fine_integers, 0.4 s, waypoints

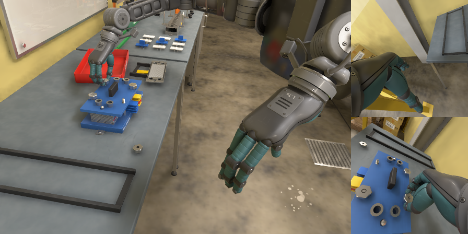R 525 -436 89, -1 1 -100, 89 46 0, 22, tips 14 29 124, 23 65 125, 5 65 124, -10 43 55. L 496 234 229, 0 0 -100, -100 0 0, 96, tips 15 12 123, 21 -106 124, 4 -106 125, -12 -107 122. Base. Camera 792 433 533, -46 -69 -56, -85 53 5
52524,-43611,8868,-16279,-26742,-39,2179,1355,2866,12399,2334,6543,12502,536,6548,12449,-1010,4285,5550,49581,23448,22885,22211,-22205,1,9600,1512,1201,12309,2107,-10567,12423,401,-10620,12530,-1250,-10690,12154,0,0,0

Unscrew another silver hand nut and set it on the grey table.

52611,-43525,9005,-6293,-30665,-74,729,1643,4709,11846,2235,5589,12230,590,5807,12179,-1006,4251,5603,49623,23480,22884,22212,-22210,0,9600,1512,1200,12309,2107,-10567,12423,401,-10620,12530,-1250,-10690,12154,-1,0,-3
